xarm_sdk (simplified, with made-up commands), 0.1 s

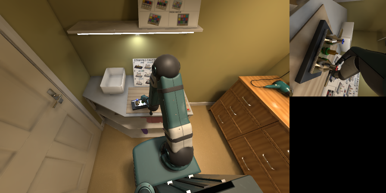R 543 14 109, 58 -49 -65, 64 76 -1, 9, tips 15 30 125, 15 63 126, 7 43 74. Base. Head -12 52. Camera 14 157 821, 61 -13 -78, -21 -98 0
arm.set_servo_cartesian([543.3, 14.3, 109.1, -179.5, 49.6, 140.2])
arm.set_gripper_position(77)
arm.move_thumb(15.3, 29.7, 124.8)
arm.move_index(15.4, 63.4, 125.5)
arm.move_middle(6.6, 43.3, 73.7)
base.move(0.0, 0.0, 0.0)
head.move(-12.1, 51.6)

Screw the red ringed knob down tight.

arm.set_servo_cartesian([545.3, 13.2, 108.6, -180.5, 37.4, 132.0])
arm.set_gripper_position(0)
arm.move_thumb(16.3, 41.7, 120.8)
arm.move_index(16.4, 54.4, 122.5)
arm.move_middle(6.6, 43.3, 70.7)
